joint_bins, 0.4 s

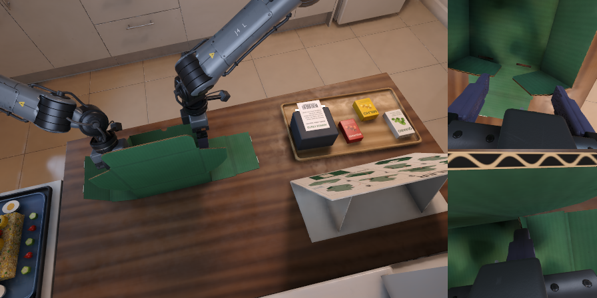R joints 49 33 -98 93 -29 -48 118, 444 -106 871, 42 10 -90, 10 -99 -6, 0. L joints 63 31 -113 101 -53 -32 68, 339 134 880, 7 -3 -100, -100 -6 -7, 94. Torso joints 612. Base. Camera 806 183 1594, -49 2 -87, 16 98 -7

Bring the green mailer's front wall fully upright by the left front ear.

128 128 128 129 128 128 128 0 132 117 131 89 126 166 110 195 127 128 128 128
